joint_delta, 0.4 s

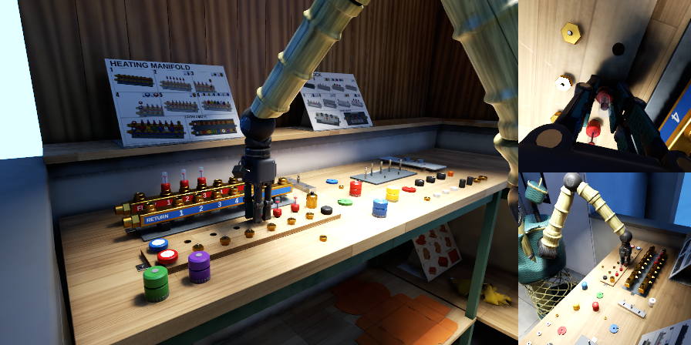R joints 153 1 -29 116 19 -42 -79, 602 -462 921, 0 0 -100, 62 -79 0, 25. Torso joints 494. Base. Camera 555 281 1218, 6 -97 -25, -100 -6 0

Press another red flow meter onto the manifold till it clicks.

R504498499499498494501475 B500500500
